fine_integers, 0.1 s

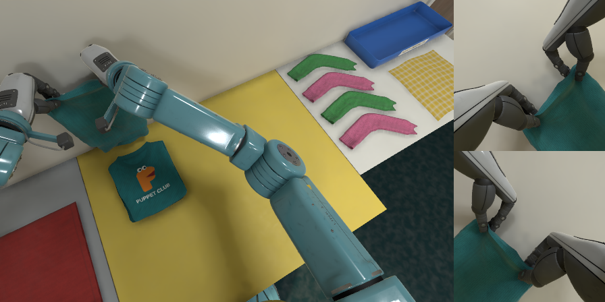R 755 -66 319, 52 11 -84, 83 18 53, 4, tips 15 31 125, 18 50 125, 4 50 125. L 757 57 319, 52 -12 -85, -82 20 -53, 2, tips 15 -36 126, 22 -53 126, 4 -53 127. Base. Camera 304 -127 722, 33 -20 -92, -51 -86 0
75488,-6647,31858,17050,21221,6149,393,1453,3143,12518,1808,5045,12544,381,5028,12488,75725,5744,31861,-16870,21453,-6133,168,1543,-3612,12618,2182,-5253,12631,390,-5305,12654,0,0,0

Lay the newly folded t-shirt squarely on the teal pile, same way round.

75487,-6646,31322,17049,21220,6149,0,1632,5137,11907,1935,3672,11972,456,4589,12256,75723,5743,31324,-16866,21455,-6131,0,1646,-5870,11858,1968,-3897,12105,443,-4557,12262,1,-1,0
